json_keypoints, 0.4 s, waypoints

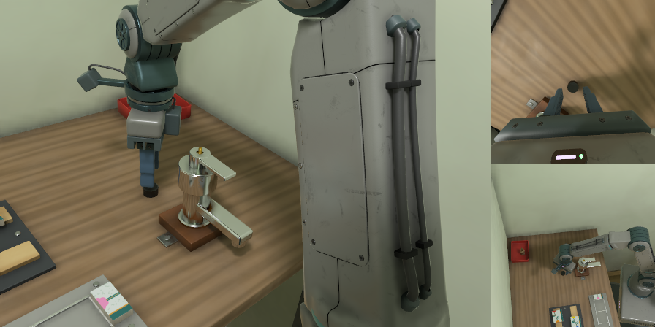R 533 39 47, 1 0 -100, 91 -42 1, 40. Camera -28 205 452, 72 -44 -54, -45 -88 12
{"arm": {"points": [531.9, 38.7, 166.6, 505.7, 51.6, 46.4, 559.8, 26.2, 46.8]}}

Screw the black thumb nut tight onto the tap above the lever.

{"arm": {"points": [531.9, 38.3, 134.6, 506.2, 52.0, 14.4, 559.4, 24.8, 14.7]}}
